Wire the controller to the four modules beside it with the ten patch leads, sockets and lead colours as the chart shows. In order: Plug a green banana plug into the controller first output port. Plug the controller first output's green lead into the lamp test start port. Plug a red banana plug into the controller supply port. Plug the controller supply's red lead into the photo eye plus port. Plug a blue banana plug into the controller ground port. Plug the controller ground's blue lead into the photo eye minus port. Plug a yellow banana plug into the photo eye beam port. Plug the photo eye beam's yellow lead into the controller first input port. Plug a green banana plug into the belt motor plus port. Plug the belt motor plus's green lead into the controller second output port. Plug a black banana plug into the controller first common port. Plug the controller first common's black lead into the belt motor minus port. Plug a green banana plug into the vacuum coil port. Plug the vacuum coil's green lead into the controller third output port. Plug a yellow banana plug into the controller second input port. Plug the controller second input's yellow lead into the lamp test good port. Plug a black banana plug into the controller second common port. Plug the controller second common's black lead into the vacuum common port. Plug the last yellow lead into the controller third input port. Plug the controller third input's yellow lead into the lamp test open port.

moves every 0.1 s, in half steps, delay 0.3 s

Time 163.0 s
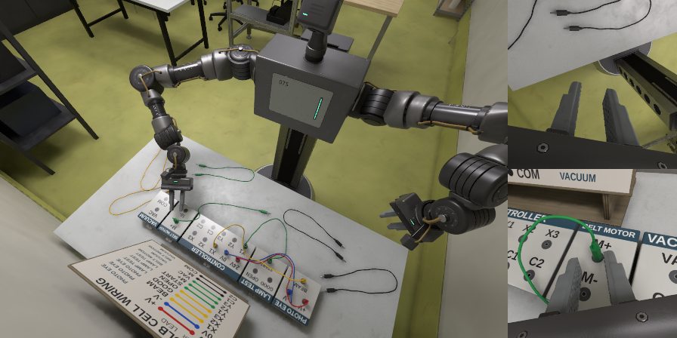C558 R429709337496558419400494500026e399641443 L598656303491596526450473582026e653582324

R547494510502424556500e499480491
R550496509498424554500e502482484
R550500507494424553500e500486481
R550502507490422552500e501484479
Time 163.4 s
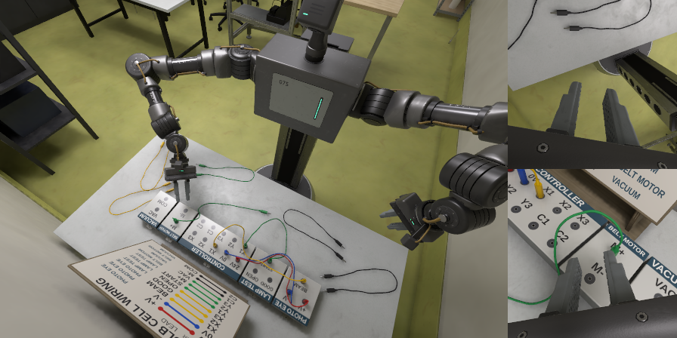C558 R438703341511563423420459456026e398634444 L598656303491596526450473582026e653582324

R553506506486422550500e502490475
R554506504481422548500e504492472 Le500498500
R555510507480422546500e504494470
R556510505476422544500e506496466 Le500500500
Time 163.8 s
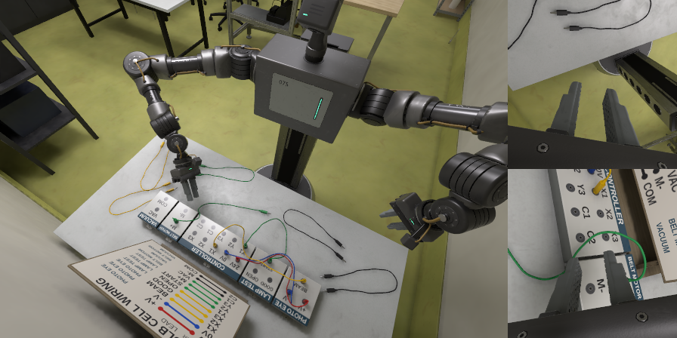C558 R448703342527566430474435428026e399632439 L598656303491596526450473582026e653582324

R556512505473422541500e507498462
R558512504470422538500
R560514504466422537500
R560516504463422534500 L500500500
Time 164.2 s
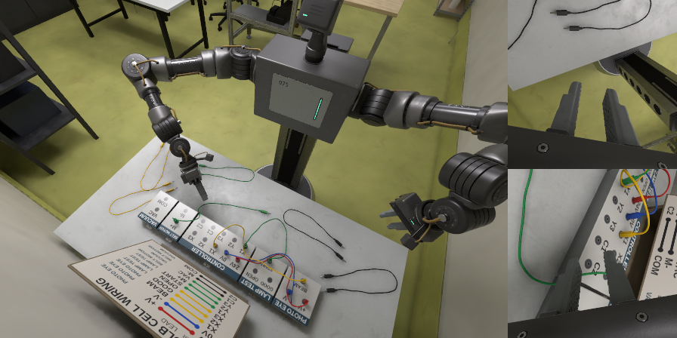C558 R459705343542567439535426442026e400631432 L598656303491596526450473582026e653582325

R562516505459422532500
R562518505458424530500e518504449
R564520504455424526500e522504444
R564520504453424524500
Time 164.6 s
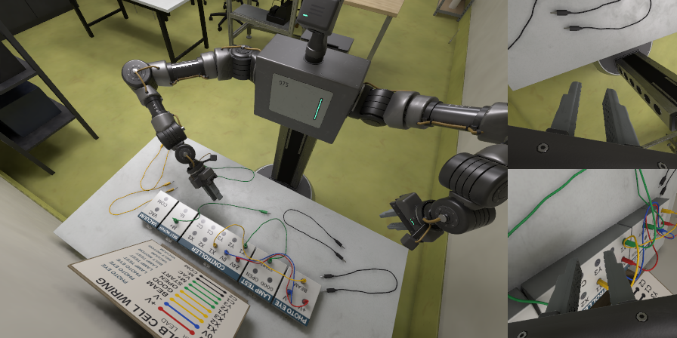C558 R472708344556566450573432492026e402632424 L598656303491596526450473582026e653583325

R564524504450426521500
R564528504447426517500
R566532504446428515500
R565536502445432510500e532538450
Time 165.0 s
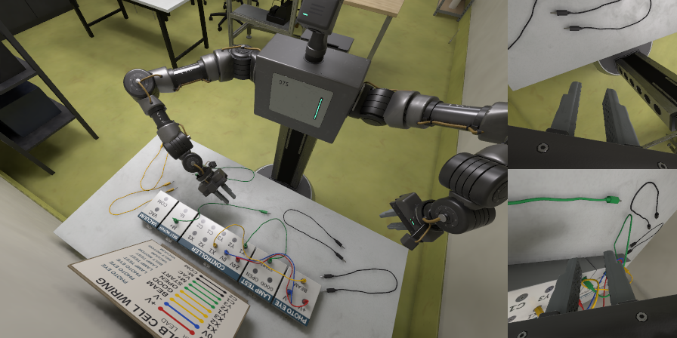C558 R485712344567564463572454551026e407634412 L598656303491596526450473582026e653582324

R558542499453444507500e532544456
R549546498465460504500e533546461
R535536497478476503500
hold
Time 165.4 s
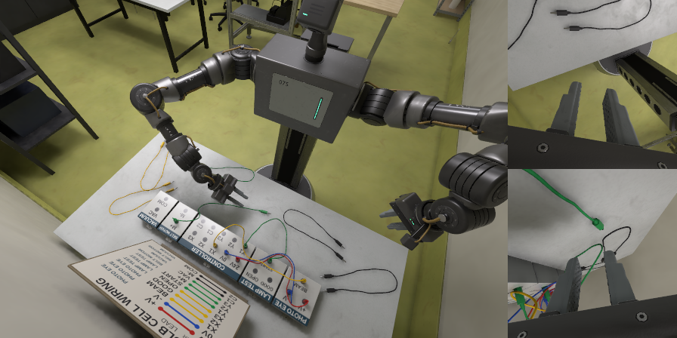C558 R498719345577559476539487591026e413641402 L598656303491596526450473582026e653582324

R504504501
R499500502500500500500
hold
hold
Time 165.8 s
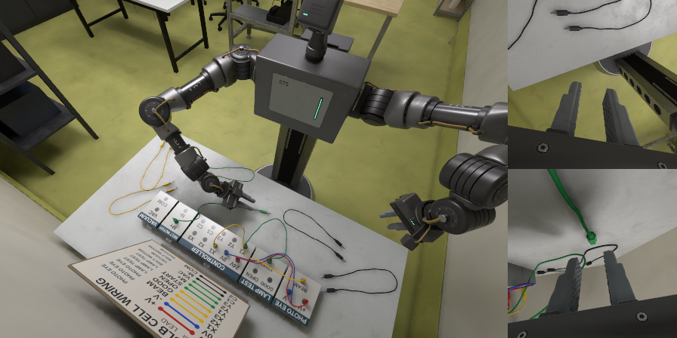C558 R504725344580557480525500597026e417645398 L598656303491596526450473582026e653582324

R515506495500502500500
R531512490500504500500
R544520488502506501500
R549526488502508501500
